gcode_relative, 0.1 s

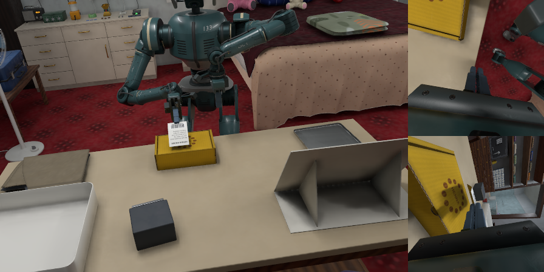R 510 -37 941, 95 22 -24, 24 5 97, 0. L 385 121 957, 1 0 -100, -97 -23 -1, 4. Base. Camera 1713 275 1593, -85 -15 -51, -12 99 -8

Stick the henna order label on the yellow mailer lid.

T1 G91 G1 X-1.0 Y-0.1 Z-5.6
T2 G91 G1 X9.2 Y-6.6 Z-1.0 A0.0 B-0.5 C0.0 S7.0
